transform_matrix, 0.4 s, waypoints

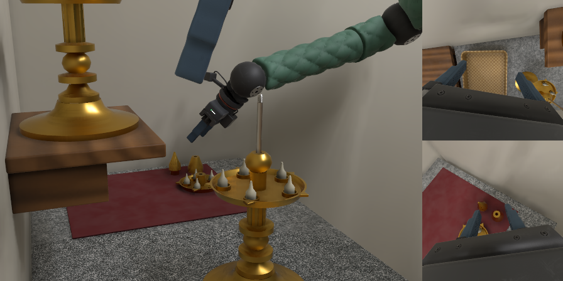R 652 -669 871, 53 -41 -75, -61 -79 0, 53. L 804 141 1155, 35 5 -93, -19 -97 -13, 110. Base. Camera 876 545 1205, -20 -94 -27, -98 21 0
right matrix: 0.594 -0.607 0.528 0.652 -0.452 -0.794 -0.406 -0.669 0.666 0.003 -0.746 0.871; gripper: 0.053
left matrix: 0.917 -0.190 0.352 0.804 -0.222 -0.973 0.054 0.141 0.332 -0.128 -0.935 1.155; gripper: 0.110
base: 0.000 0.000 0.000

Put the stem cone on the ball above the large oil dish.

right matrix: 0.582 -0.623 0.523 0.657 -0.464 -0.782 -0.416 -0.677 0.668 -0.001 -0.744 0.832
left matrix: 0.916 -0.190 0.353 0.803 -0.222 -0.973 0.054 0.141 0.333 -0.128 -0.934 1.155
